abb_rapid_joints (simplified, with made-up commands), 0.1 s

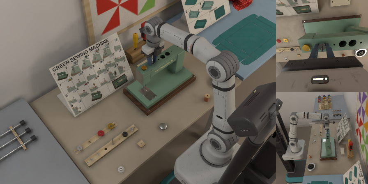R joints 0 12 90 0 78 0, 550 -2 1032, 0 0 -100, -1 -100 0, 26. Torso joints 342. Base. Camera -146 721 2079, 45 -41 -79, -67 -75 0
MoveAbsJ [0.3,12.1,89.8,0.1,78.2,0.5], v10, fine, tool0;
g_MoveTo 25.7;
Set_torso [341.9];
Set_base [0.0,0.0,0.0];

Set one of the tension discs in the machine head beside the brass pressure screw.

MoveAbsJ [0.2,12.2,90.2,0.0,77.8,0.6], v20, fine, tool0;
g_MoveTo 0.0;
